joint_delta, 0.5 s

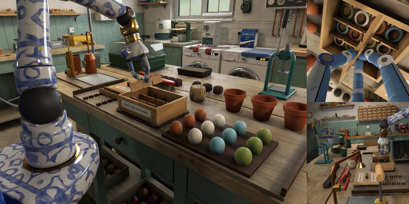R joints -50 17 -65 107 -5 65 -75, 440 -118 151, -5 -33 -94, 44 84 -32, 0, tips 0 -11 146, 5 4 146, -6 4 145. Torso joints 483. Base. Camera -300 -538 386, 83 43 -36, 46 -89 -2

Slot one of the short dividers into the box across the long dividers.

R581519522546458411294499t500513493i486491490m514491490 B500500500
